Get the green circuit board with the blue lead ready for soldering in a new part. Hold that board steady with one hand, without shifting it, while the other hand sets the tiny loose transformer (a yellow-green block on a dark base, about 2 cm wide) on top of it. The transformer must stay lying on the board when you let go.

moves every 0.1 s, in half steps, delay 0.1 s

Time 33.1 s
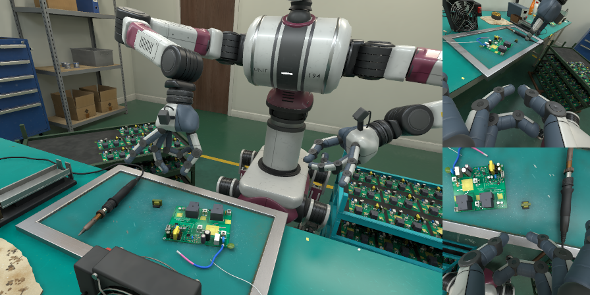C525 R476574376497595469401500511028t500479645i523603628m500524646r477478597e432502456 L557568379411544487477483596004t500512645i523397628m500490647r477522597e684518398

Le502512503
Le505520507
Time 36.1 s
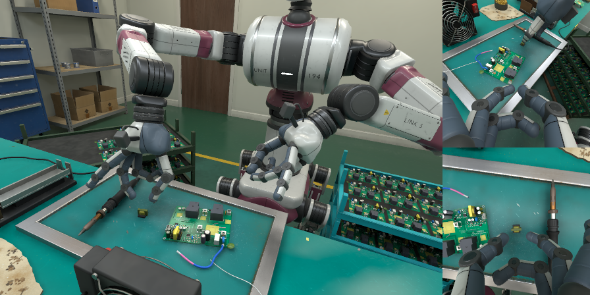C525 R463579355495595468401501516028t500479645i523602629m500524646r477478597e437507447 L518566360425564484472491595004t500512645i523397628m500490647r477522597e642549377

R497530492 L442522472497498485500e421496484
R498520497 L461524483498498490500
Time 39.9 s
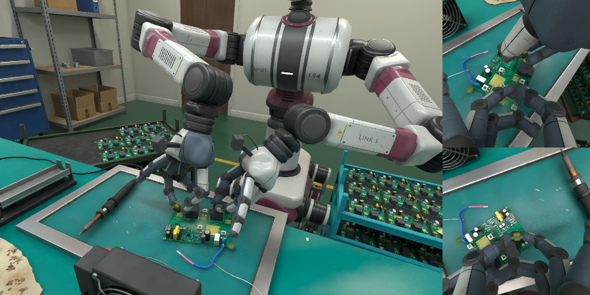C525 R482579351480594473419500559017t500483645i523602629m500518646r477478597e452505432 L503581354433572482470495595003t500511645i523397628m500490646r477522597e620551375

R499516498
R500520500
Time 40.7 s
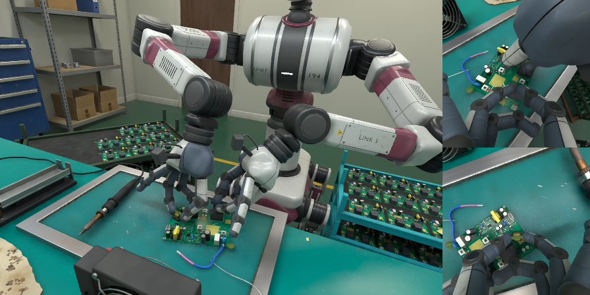C525 R482585351479594472420500559017t500483645i523602629m500518646r477478597e452508431 L503581354433572483470495595003t500511645i523397628m500490646r477522597e620551375

hold
Rt500495499m500503499
Rt500496498
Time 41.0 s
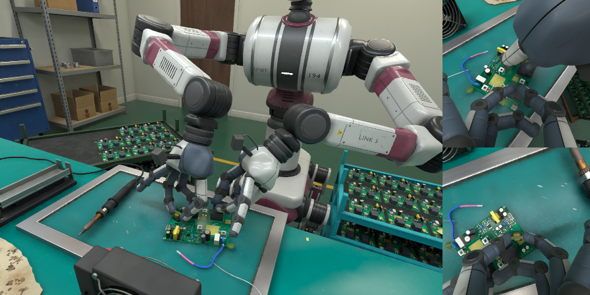C525 R482585351479594472420500559017t500483645i523602629m500518646r477478597e452508431 L503581354433572483470495595003t500511645i523397628m500490646r477522597e620551375

hold
Rt500495499m500504500
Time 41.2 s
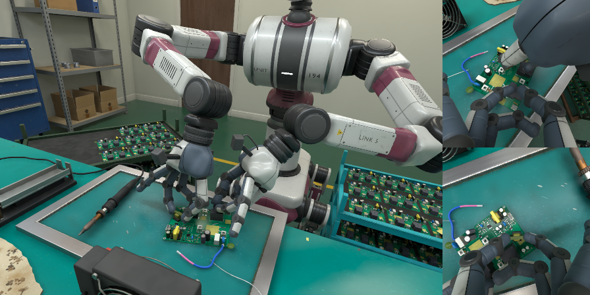C525 R482585351479594472420500559022t500480644i523602629m500520645r477478597e452508431 L503581354433572483470495595003t500511645i523397628m500490646r477522597e620551375

Rt500492501m500505501
Rm500504501
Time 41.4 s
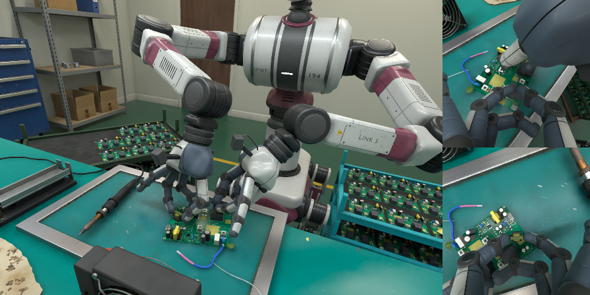C525 R482585351479594472420500559025t500478643i523602629m500521645r477478597e452508431 L503581354433572483470495595003t500511645i523397628m500490646r477522597e620551375

Rm500502501
Rm500501501
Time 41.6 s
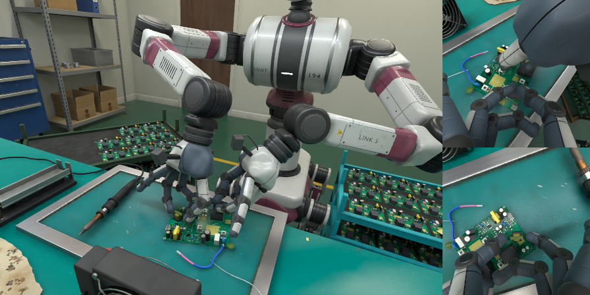C525 R482585351479594472420500559032t500474644i523602629m500524645r477478597e452508431 L503581354433572483470495595003t500511645i523397628m500490646r477522597e620551375

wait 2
R500492500 L500500500
R500482500 L500490500e500502500
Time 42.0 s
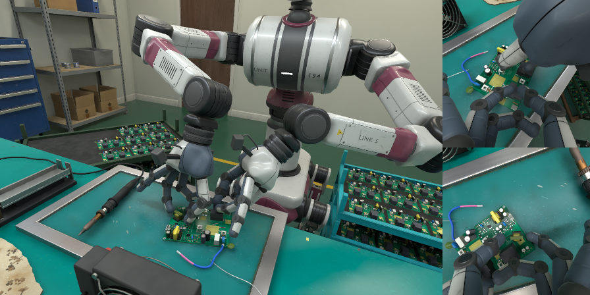C525 R482585351479594472420500559035t500472644i523602629m500525646r477478597e452508431 L503581354433572483470495595003t500511645i523397628m500490646r477522597e620551375

R500462503 L503472500t500501500m500501500
R499444508 L504454502
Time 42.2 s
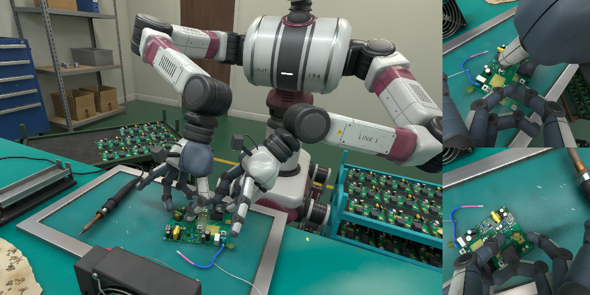C525 R482583351480594473420500559035t500472644i523602629m500525646r477478597e452507431 L503580354433572483470495595003t500511645i523397628m500490646r477522597e620551375

R494430519 L511438505
R491426528 L517434510500500500500
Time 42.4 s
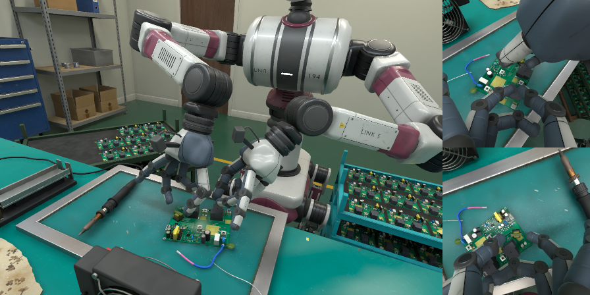C525 R482577352479594472420500559035t500472644i523602629m500525646r477478597e451504432 L503576354433572483470495595003t500511645i523397628m500490646r477522597e620549374

R485426542502500499500 L522434514e516474491
R484432550 L527438518e520478493
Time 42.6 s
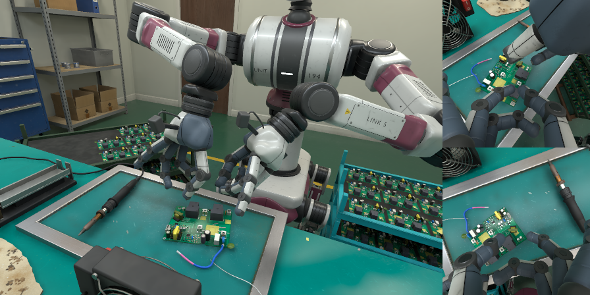C525 R481569355479594472420500559035t500472644i523602629m500525646r477478597e449499435 L505569355433572482469495595003t500511645i523397628m500490646r477522597e621546372

R482446554 L531446520e523480494
R484458550 L533456519
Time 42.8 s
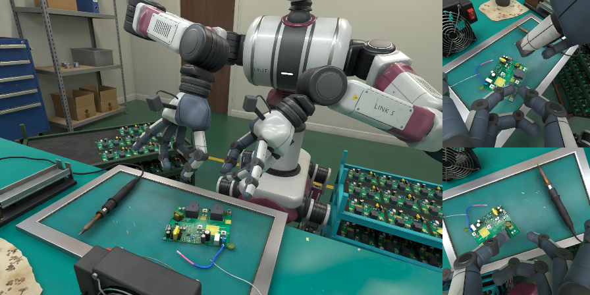C525 R479562360480594472420500559035t500472644i523602629m500525646r477478597e445495440 L508562357433572482469495595003t500511645i523397628m500491646r477522597e623543372

R487472541 L525470514
R492482527 L517480510
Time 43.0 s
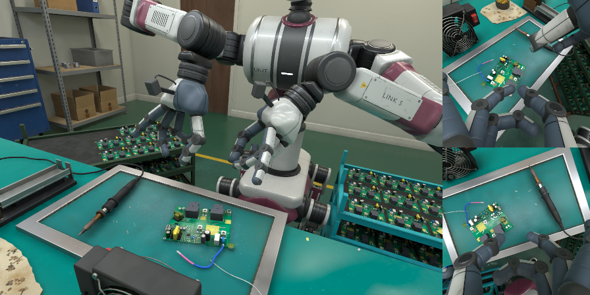C525 R478557365480594472420500559035t500472644i523602629m500525646r477478597e442492445 L511557359433572482469495595003t500511645i523397628m500491646r477522597e625541371

R495494513
hold
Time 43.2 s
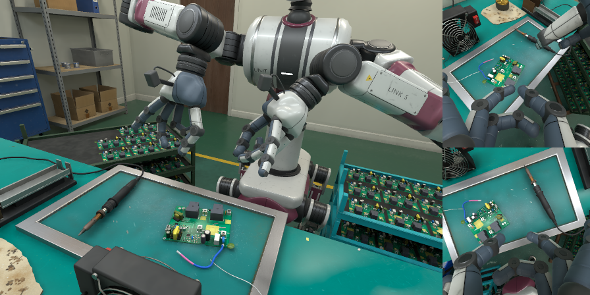C525 R477555369480594472420500559035t500472644i523602629m500525646r477478597e440491447 L513555360433572482469495595003t500511645i523397628m500491646r477522597e627540371

L500502500
hold
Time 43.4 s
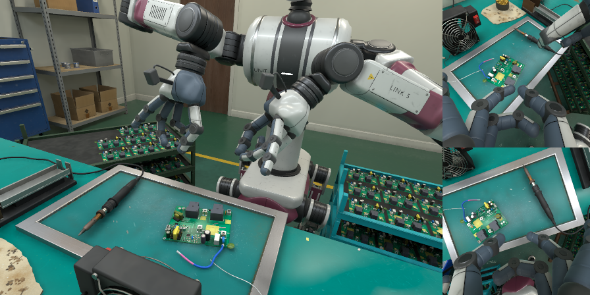C525 R476555369480594473420500559035t500472644i523602629m500525646r477478597e440491448 L513554360433572482469495595003t500511645i523397628m500491646r477522597e627540371

hold
L500500500
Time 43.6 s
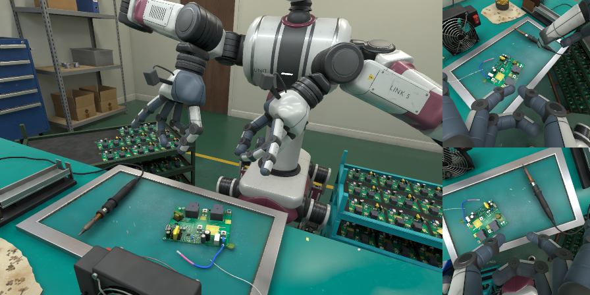C525 R476555369480594473420500559035t500472644i523602629m500525646r477478597e440491448 L514554360433572483470495595003t500511645i523397628m500491646r477522597e627540371

hold
hold
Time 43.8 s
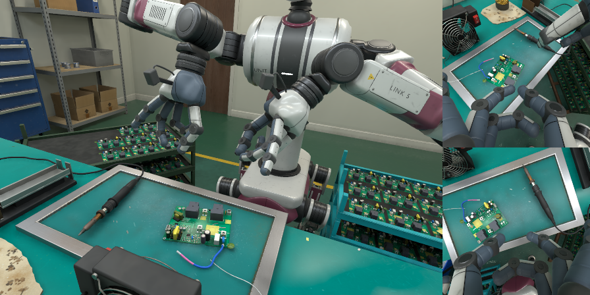C525 R476555369480594473420500559035t500472644i523602629m500525646r477478597e440491448 L514554360433572483470495595003t500511645i523397628m500491646r477522597e627540371

hold
hold
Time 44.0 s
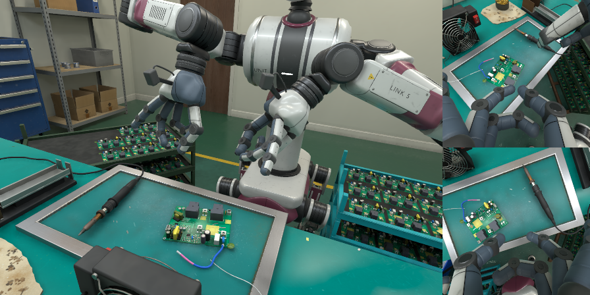C525 R476555369480594473420500559035t500472644i523602629m500525646r477478597e440491448 L514554360433572483470495595003t500511645i523397628m500491646r477522597e627540371

hold
hold
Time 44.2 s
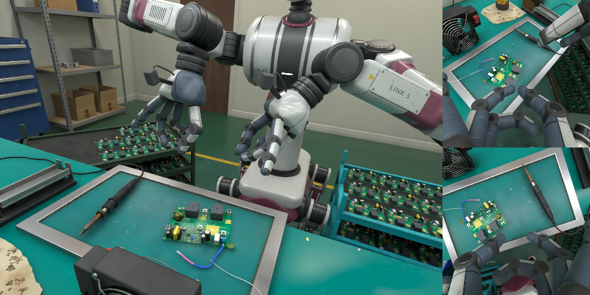C525 R476555369480594473420500559035t500472644i523602629m500525646r477478597e440491448 L514554360433572483470495595003t500511645i523397628m500491646r477522597e627540371

done
